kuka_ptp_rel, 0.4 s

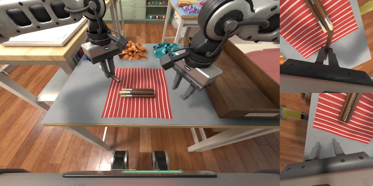R joints 104 46 -93 128 -78 89 -37, 325 -138 80, 1 1 -100, 87 49 1, 40. L joints 97 35 -89 101 -79 96 -68, 417 119 78, -9 0 -100, -70 71 6, 14. Torso joints 281. Base. Head 0 53. Camera 114 0 346, 61 0 -80, 0 -100 0

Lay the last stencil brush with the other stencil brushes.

R: PTP_REL {A1 -0.26, A2 7.76, A3 1.04, A4 4.55, A5 0.36, A6 1.69, A7 -11.61}
L: PTP_REL {A1 -0.39, A2 -6.25, A3 -0.42, A4 -3.00, A5 3.13, A6 -0.05, A7 17.16}
L: GRIP(7.7)
